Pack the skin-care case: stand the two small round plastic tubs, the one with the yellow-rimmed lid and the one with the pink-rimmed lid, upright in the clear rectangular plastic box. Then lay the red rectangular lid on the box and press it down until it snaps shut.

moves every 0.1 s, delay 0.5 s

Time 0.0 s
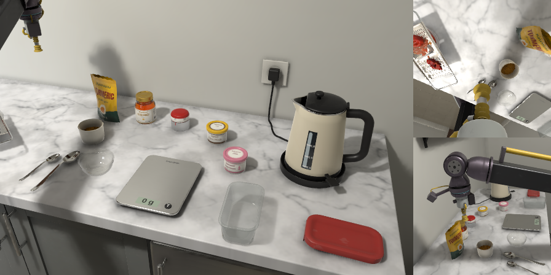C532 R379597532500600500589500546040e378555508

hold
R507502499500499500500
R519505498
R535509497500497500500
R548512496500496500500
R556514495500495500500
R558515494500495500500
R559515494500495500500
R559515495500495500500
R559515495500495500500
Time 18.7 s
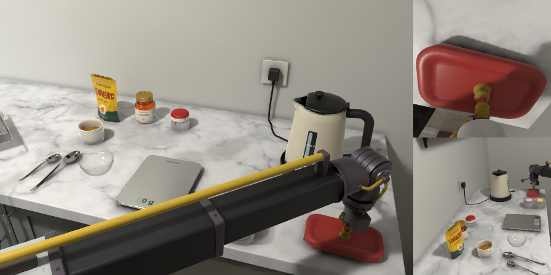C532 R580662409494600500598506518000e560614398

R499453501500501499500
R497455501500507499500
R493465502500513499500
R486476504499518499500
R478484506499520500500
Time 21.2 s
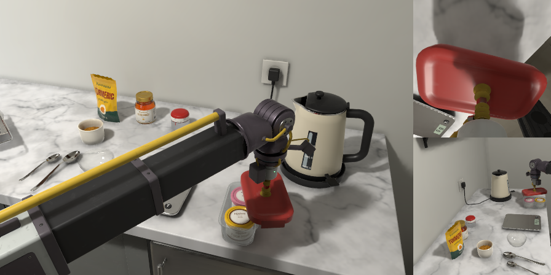C532 R532641423500600500545500411000e512595408

hold
hold
hold
R500506500
R500513500
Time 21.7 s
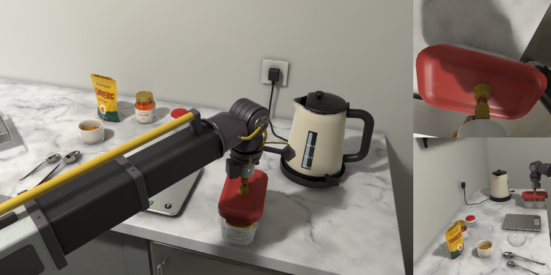C532 R523642425500600500524500403000e503596410

R500517500
R500515500
R500512500
R500510500
hold
R500507500
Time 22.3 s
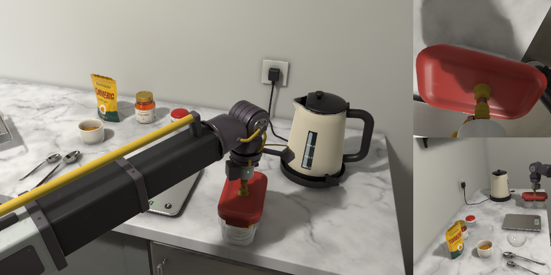C532 R523645425500600500524500403000e503600410

hold
hold
R500504500
R500502500
R500501500500498500500
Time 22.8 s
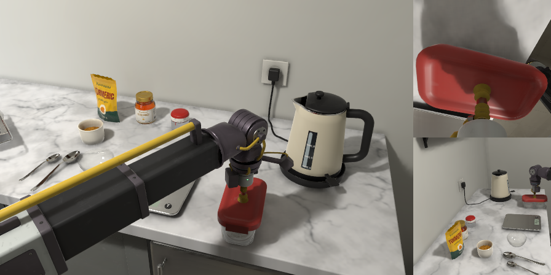C532 R523648425500600500524500403000e503602410

R500501500500497500500
R500501500500499500500
R500501500500502500500
R500502500500504500500
R500502500500505500500
R500503500500502500500
R500504500500498500500
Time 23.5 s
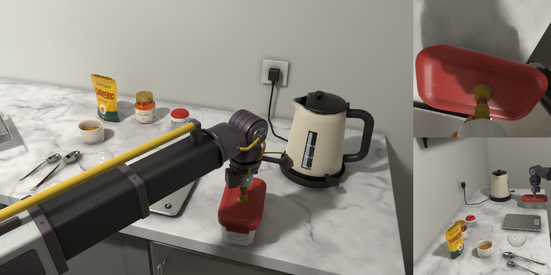C532 R523648425500600500526500403000e503602410

R500504500
hold
hold
hold
hold
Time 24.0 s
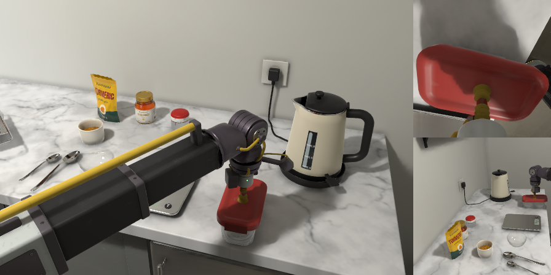C532 R523649425500600499522499403000e503602410

R500504500
R500507500
R500509500
R500510501
R500510501
hold
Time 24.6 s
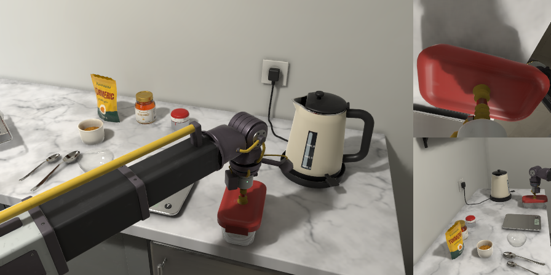C532 R523650425500600500523500403000e503603410

R500504501
R500500501
R500497501
R500494501500500500500
hold
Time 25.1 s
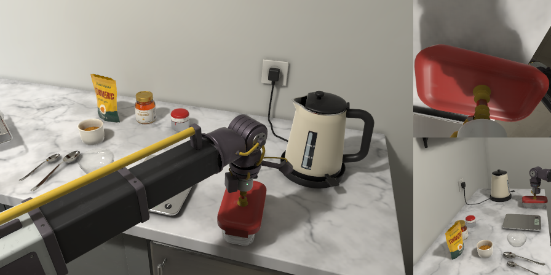C532 R523651425500600500524500403000e503605409

hold
hold
R500501500
R500503500500500500530
R500504500
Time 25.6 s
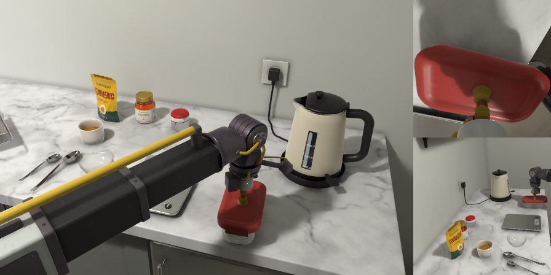C532 R523650425500600500524500403000e503603410

hold
hold
hold
R500496500
R500488500
